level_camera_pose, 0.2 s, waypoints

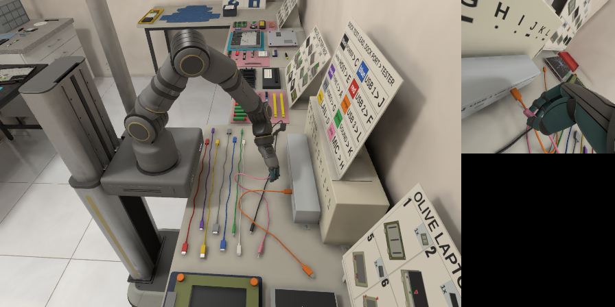R 105 693 644, 5 100 1, 16 0 -99, 5, tips 13 31 104, 20 48 105, 4 48 104. Base. Camera 776, -4 67 74, 100 5 0
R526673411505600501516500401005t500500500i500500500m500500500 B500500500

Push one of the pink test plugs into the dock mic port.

R527674395505600500500500400000t502516494i498491496m500492496
